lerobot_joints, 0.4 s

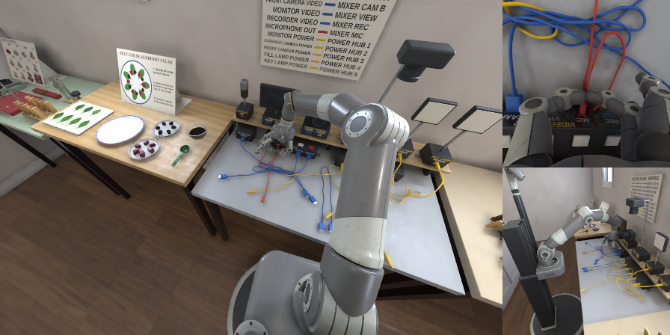R joints 4 51 36 75 -41 78 -85, 657 228 24, -14 13 -98, -3 99 14, 0, tips 0 -12 159, 30 94 176, 0 9 161, -30 95 176. Torso joints 658. Base. Head 16 52. Camera 12 177 701, 59 17 -79, 28 -96 0
{"j1.pos": 4.2, "j2.pos": 51.4, "j3.pos": 35.5, "j4.pos": 74.6, "j5.pos": -40.8, "j6.pos": 78.4, "j7.pos": -85.2, "grip.pos": 0, "thumb_x.pos": 0.0, "thumb_y.pos": -11.8, "thumb_z.pos": 158.6, "index_x.pos": 30.3, "index_y.pos": 94.4, "index_z.pos": 176.2, "middle_x.pos": 0.0, "middle_y.pos": 8.5, "middle_z.pos": 160.8, "ring_x.pos": -30.3, "ring_y.pos": 94.5, "ring_z.pos": 176.1, "t1.pos": 658.2, "forward.pos": 0.0, "left.pos": 0.0, "turn_left.pos": 0.0, "pan.pos": 16.1, "tilt.pos": 51.9}

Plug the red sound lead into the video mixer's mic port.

{"j1.pos": 3.7, "j2.pos": 52.3, "j3.pos": 35.3, "j4.pos": 72.2, "j5.pos": -41.5, "j6.pos": 80.0, "j7.pos": -86.9, "grip.pos": 0, "thumb_x.pos": 0.0, "thumb_y.pos": 10.3, "thumb_z.pos": 142.4, "index_x.pos": 30.3, "index_y.pos": 94.5, "index_z.pos": 176.1, "middle_x.pos": 0.0, "middle_y.pos": -24.4, "middle_z.pos": 133.7, "ring_x.pos": -30.3, "ring_y.pos": 94.7, "ring_z.pos": 176.0, "t1.pos": 658.3, "forward.pos": 0.1, "left.pos": 0.0, "turn_left.pos": 0.0, "pan.pos": 16.2, "tilt.pos": 51.9}
